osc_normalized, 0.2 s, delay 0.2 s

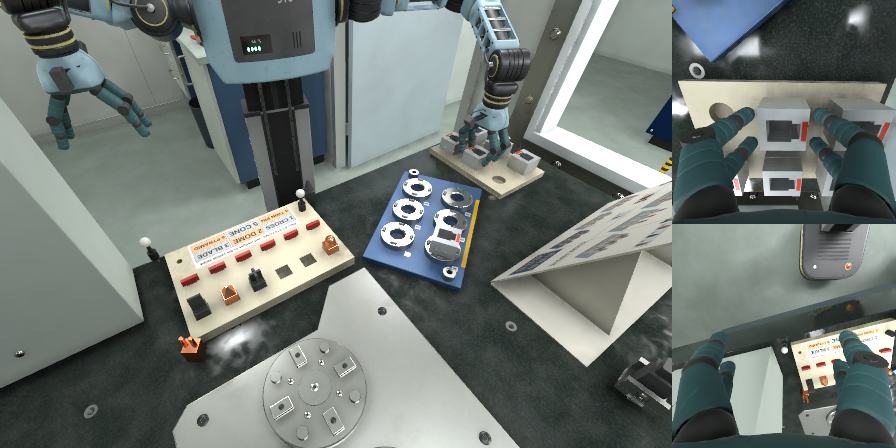R 333 -350 252, 0 0 -100, 0 100 0, 112, tips 19 -66 131, 19 66 131, -19 66 131, -19 -66 131. L 360 468 53, -1 0 -100, -96 -27 1, 60, tips 19 38 131, 19 -38 131, -19 -38 131, -19 38 131. Base. Camera 969 -100 548, -68 19 -71, 29 96 -2

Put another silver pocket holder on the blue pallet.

[0.000, 0.000, 0.000, 0.000, 0.000, 0.000, -1.00, 0.000, 0.000, 0.000, 0.000, 0.000, 0.000, 0.000, 0.000, 0.000, 0.000, 0.000, 0.000, 0.000, 0.000, 0.000, 0.000, 0.000, 0.000, 0.34, 0.000, -0.059, 0.000, 0.000, 0.059, 0.000, 0.000, 0.059, 0.000, 0.000, -0.059, 0.000, 0.000, 0.000, 0.000]
